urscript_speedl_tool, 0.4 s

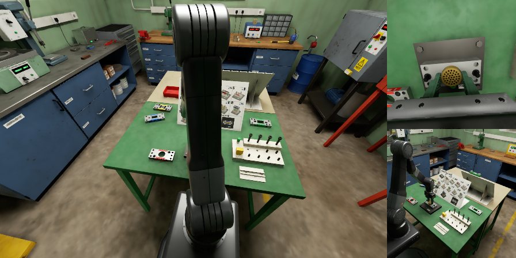R 43 611 522, 1 100 0, 99 -1 -16, 43. Base. Camera 1538, 0 70 71, 100 0 0

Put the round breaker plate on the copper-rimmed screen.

speedl(in_tool([-0.001, 0.000, 0.010, 0.00, 0.00, 0.00]), a=5)
rq_move(178)
set_base([0.000, 0.000, 0.000])
